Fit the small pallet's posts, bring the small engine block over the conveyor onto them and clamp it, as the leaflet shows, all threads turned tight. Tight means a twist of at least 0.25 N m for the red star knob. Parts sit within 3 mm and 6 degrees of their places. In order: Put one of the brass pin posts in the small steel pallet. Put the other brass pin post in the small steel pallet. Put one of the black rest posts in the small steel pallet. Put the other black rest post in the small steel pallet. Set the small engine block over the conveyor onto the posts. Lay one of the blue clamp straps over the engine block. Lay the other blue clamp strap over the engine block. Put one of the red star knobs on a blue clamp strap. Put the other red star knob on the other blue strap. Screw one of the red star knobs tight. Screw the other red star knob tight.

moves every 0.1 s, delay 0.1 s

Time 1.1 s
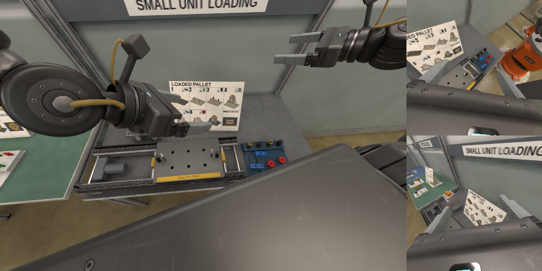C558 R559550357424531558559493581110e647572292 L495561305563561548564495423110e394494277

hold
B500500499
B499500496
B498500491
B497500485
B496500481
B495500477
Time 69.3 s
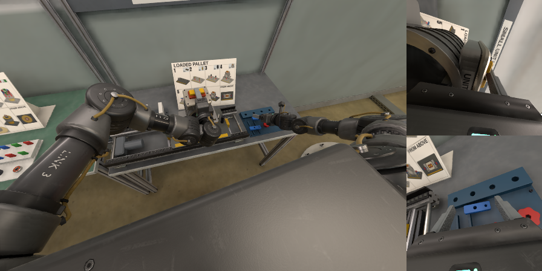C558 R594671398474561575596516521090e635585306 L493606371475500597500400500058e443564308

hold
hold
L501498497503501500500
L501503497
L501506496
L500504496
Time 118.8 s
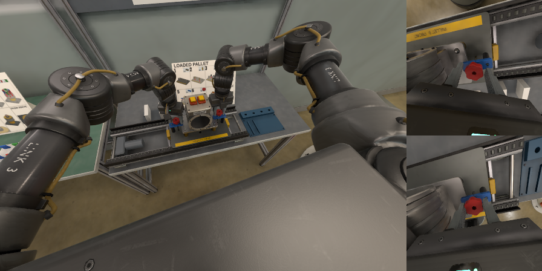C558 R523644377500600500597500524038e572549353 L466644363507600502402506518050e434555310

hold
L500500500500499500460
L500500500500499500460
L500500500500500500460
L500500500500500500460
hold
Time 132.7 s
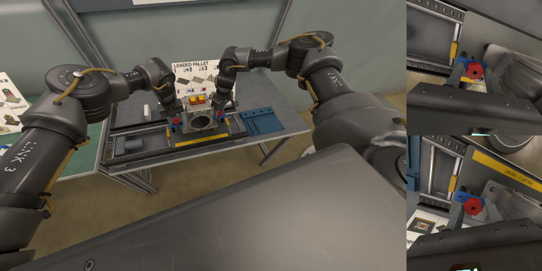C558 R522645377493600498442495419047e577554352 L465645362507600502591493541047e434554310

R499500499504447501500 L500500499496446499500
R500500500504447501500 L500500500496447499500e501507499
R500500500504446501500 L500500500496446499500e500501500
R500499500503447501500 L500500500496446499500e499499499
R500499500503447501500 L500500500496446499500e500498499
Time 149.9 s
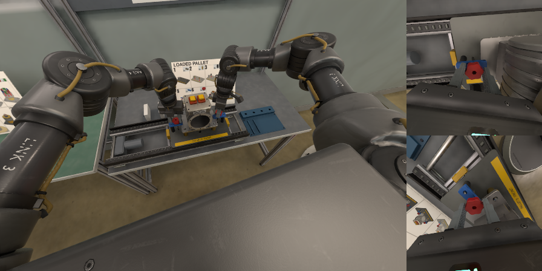C558 R522644377494600501467499406038e578554352 L465644363505600502599495485039e436547310

R498499498493559501500e499500500 L499499498501514499500
R498499498493558501500
R498499498494555502500e503503499
R498499498496536502500
R498499498498516503500
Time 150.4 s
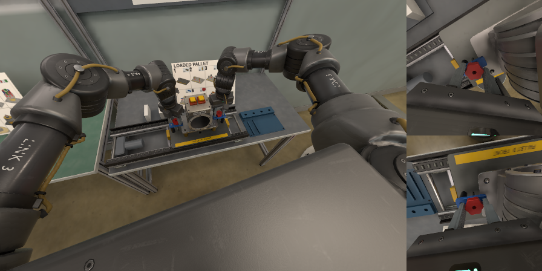C558 R522645377496600499403496476039e576555352 L465645362507600502590495456039e435548309

hold
hold
L499499499499493499510
L499499499498484499508
L499499499497468499500
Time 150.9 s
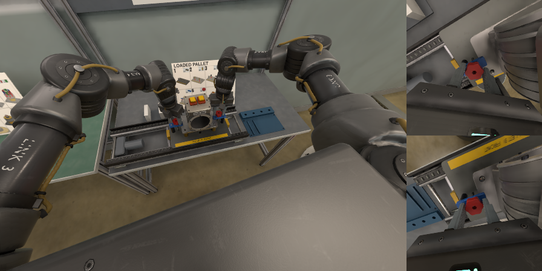C558 R522645377495600499401495488039e576555352 L465645362507600502591495458039e435549309

L499499499496455498500
L499500499496447498500
L499500499496445498500
L499499499496446499500
L500499499496446499500
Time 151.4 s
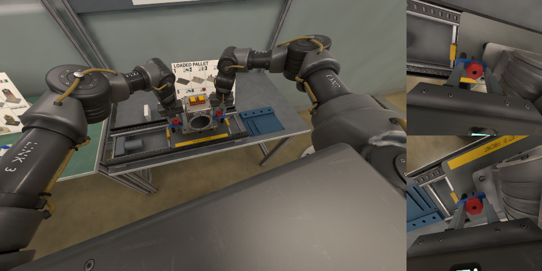C558 R522645377495600499401495489039e576555352 L465645363507600502594493532047e434554309

L500500499496446499500
L500500499496446499500e501503501
L500500499496446499500
L500499499496446499500e500499500
L499500499496446499500e500497501
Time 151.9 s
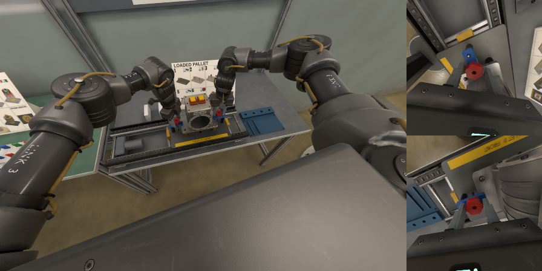C558 R522645377495600499401495489039e577555352 L465644363507600502528496596047e434558309

L499499499496446499500
L500499499496446499500e500501500
L500500499496445499500e500500500
L500499499496446499500e500499500
L500499499497451499460e499500501
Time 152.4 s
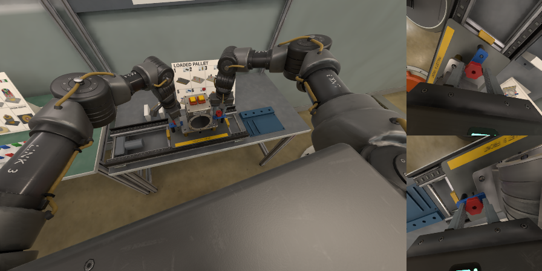C558 R522645377495600499401495489039e577555352 L465644362507600502438503578047e434557309

L499500500498473500460
L499500499500501500460
L499500500502528501460
L499500500504545501500
L499500500504553501500e501486500
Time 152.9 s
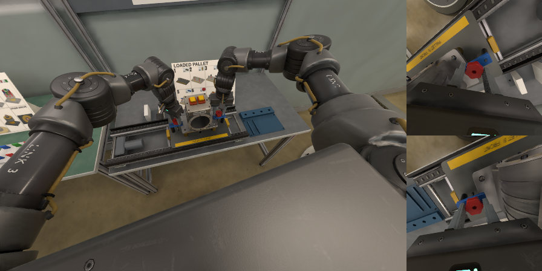C558 R522645377495600499401495489039e576555352 L465645362507600501419505559039e434557309

L499500500504554501500
L499500500505554502500
L499499500506554502500
L499499500506555501500
R498499498499501502500 L499499500506555501500e498492500
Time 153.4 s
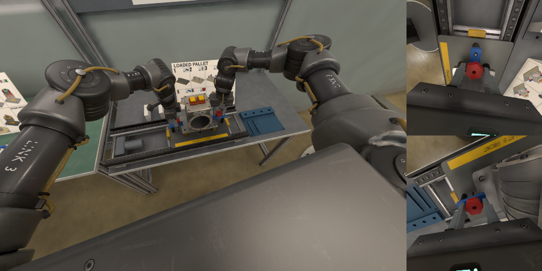C558 R522645377495600499401495489039e576555352 L465645362508600500499500600039e435551309

L499499500507554501500e495497500
L499499500507554501500e494499500
L499499500507555500500e491500500
L500499500506555499500
L500499500506555498500e489496500
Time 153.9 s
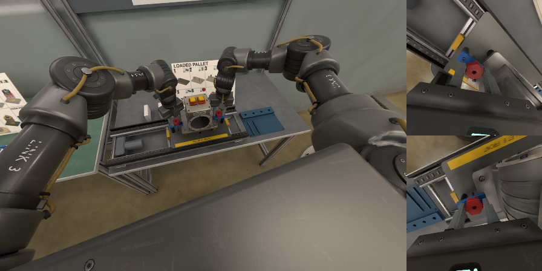C558 R522645376495600499401495490039e576555352 L465645362505600500581496558039e437550309

L499499499505555498500e489499500
L499499499505554498500e488500500
L499499499504551498500e490501499
L499499499503535498500
L499499499501516498500
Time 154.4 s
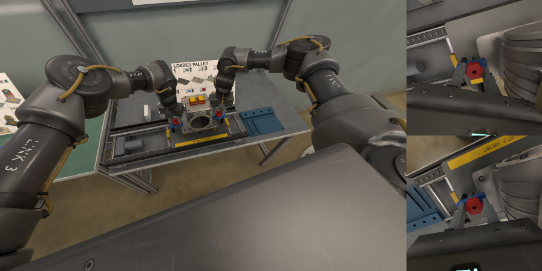C558 R522645376495600499401495490039e576555352 L465645362505600502595496470039e436549309

hold
hold
R498499498499501502515 L499499500500502498515
hold
hold
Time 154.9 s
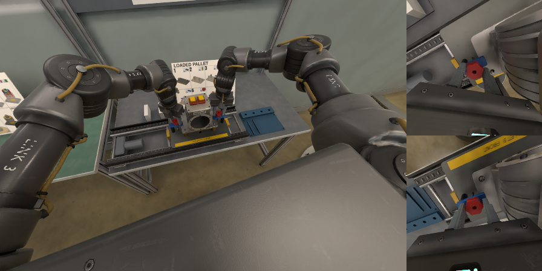C558 R522645377495600499401495490039e576555352 L465645362505600502591496458039e435549310

hold
R500500500
R500500500500500501500
R501499500 L501498500
R501492500 L500492499
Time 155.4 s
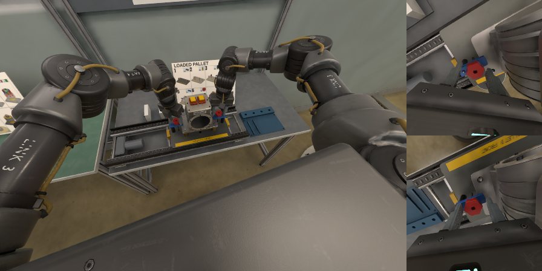C558 R522645376494600498401493491054e577556352 L465645363507600502590494457054e435549310

R502483500 L498484498
R506473498e508475499 L495474495
R513468494e516468497 L491467490
R524469489e524466493 L485469479
R533476483e535476489 L479476470
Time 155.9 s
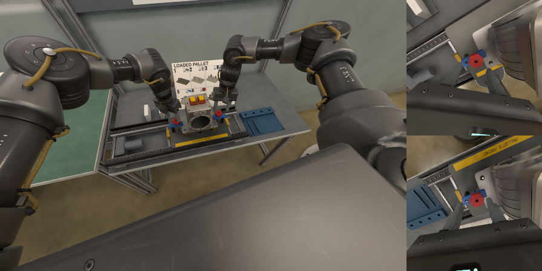C558 R526634375493600499401493490054e581547352 L463633360507600502590494457054e430541309

R536481481e538485487 L478481467
R535485482e536491486 L479485469
R527489487e526488488 L483489475
R519493491e516488491 L488494483
R509496495e508490495 L494496492
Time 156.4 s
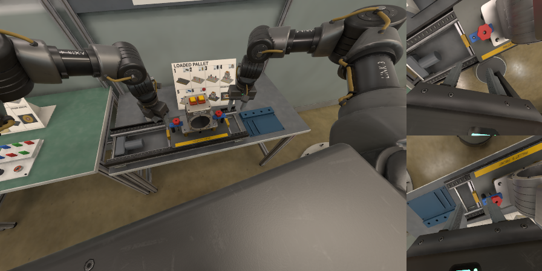C558 R542626367493600499401493490054e598539346 L453625345507600502590495457054e410531304

R503499498
hold
hold
hold
hold
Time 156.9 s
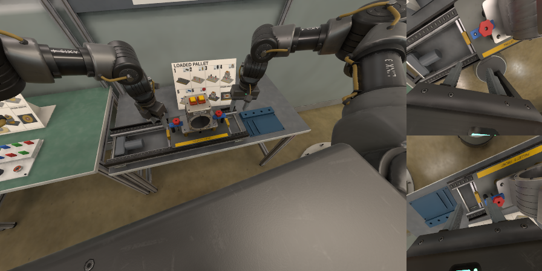C558 R543625366493600498401493490054e600536344 L452625344507600502590494457054e408530302

hold
hold
hold
hold
hold
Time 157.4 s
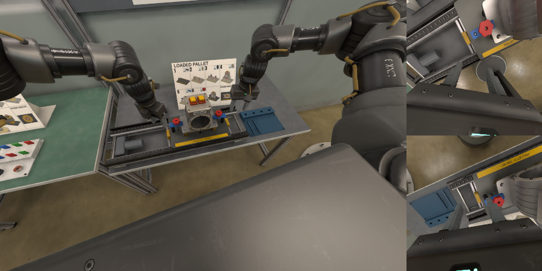C558 R543625366493600498401493490054e600536344 L452625344507600502590494457054e408530302

hold
hold
hold
hold
hold
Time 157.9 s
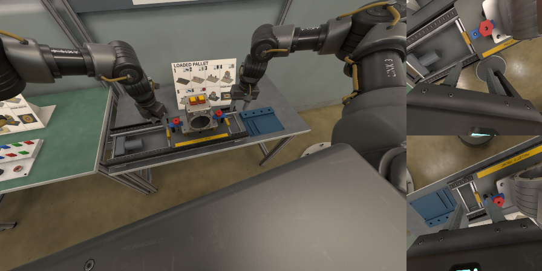C558 R543625366493600498401493490054e600536344 L452625344507600502590494457054e408530302

done
